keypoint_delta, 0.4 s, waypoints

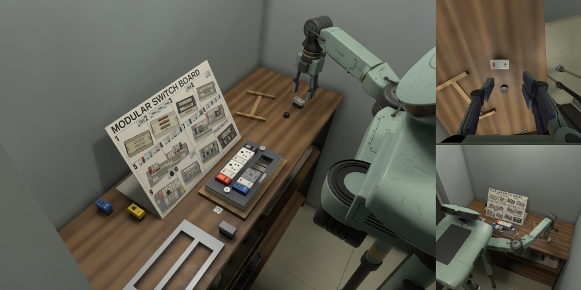R 332 672 1009, -1 100 -2, 68 -1 -73, 55. Base. Camera 1566, 1 69 73, 100 -1 0

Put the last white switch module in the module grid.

R510516521502499505501500504 B500500500
